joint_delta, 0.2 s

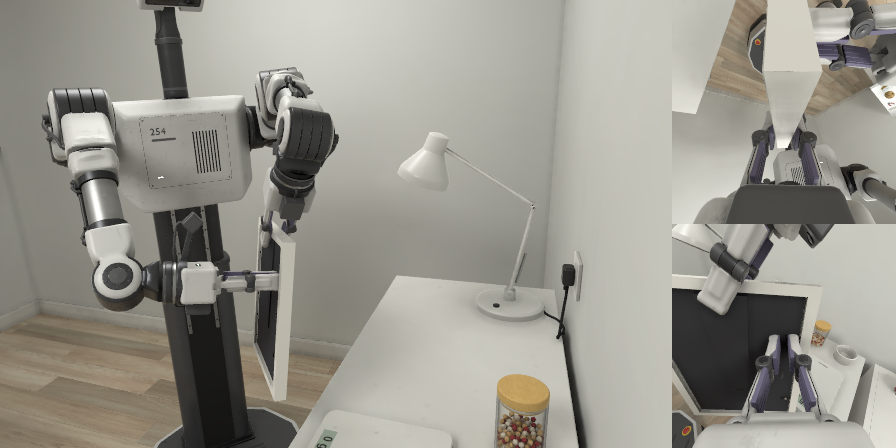R joints 106 -7 68 96 -76 -151, 682 30 1142, 11 98 -16, 98 -8 16, 10. L joints 109 -14 33 18 -106 3, 614 65 1190, -55 -11 -83, -10 -97 20, 18. Torso joints 827. Camera 1375 -152 1435, -88 39 -28, 41 91 -5

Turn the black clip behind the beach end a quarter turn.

R505512510490494496505 L504500505502502498482
